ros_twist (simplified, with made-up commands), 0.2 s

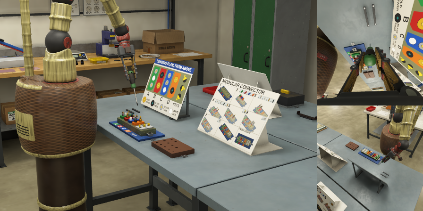R 511 4 227, -12 -41 -91, 91 -40 6, 31. Base. Camera -1179 -1857 725, 69 67 -26, 70 -72 0

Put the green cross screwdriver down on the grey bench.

twist: {linear: {x: 0.130, y: 0.196, z: -0.033}, angular: {x: -0.23, y: 0.13, z: 0.14}}
gripper: {position: 0.000}
cmd_vel: {linear: {x: 0.000, y: 0.000}, angular: {z: 0.00}}
